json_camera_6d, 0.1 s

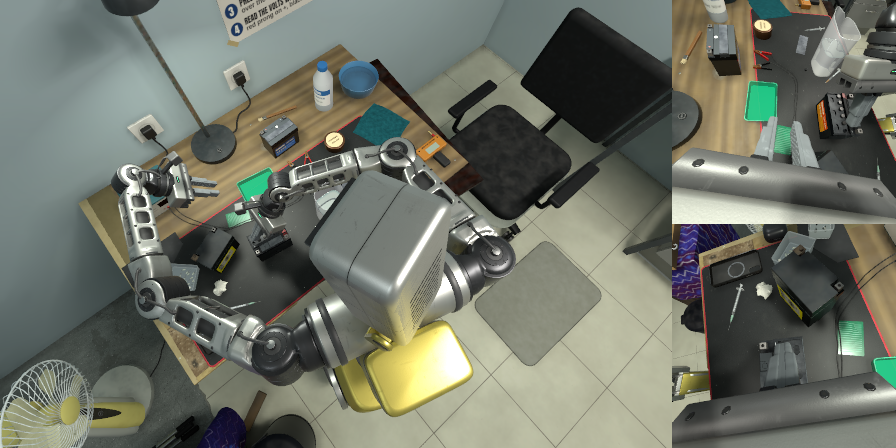R -231 35 947, -46 60 65, -59 -76 28, 0. L -346 -99 927, 66 2 76, 35 88 -32, 20. Base. Camera 1019, 0 -34 -94
{"right": {"position": [-0.231, 0.035, 0.947], "rotation": [-0.662, 0.261, -0.702, -0.594, -0.755, 0.279], "gripper": 0.000}, "left": {"position": [-0.346, -0.099, 0.927], "rotation": [0.671, -0.473, -0.571, 0.348, 0.881, -0.321], "gripper": 0.020}, "base": [0.000, 0.000, 0.000]}

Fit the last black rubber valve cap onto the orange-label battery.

{"right": {"position": [-0.230, 0.034, 0.946], "rotation": [-0.662, 0.261, -0.703, -0.594, -0.755, 0.279], "gripper": 0.000}, "left": {"position": [-0.347, -0.099, 0.927], "rotation": [0.671, -0.473, -0.571, 0.348, 0.881, -0.321], "gripper": 0.020}, "base": [0.000, 0.000, 0.000]}
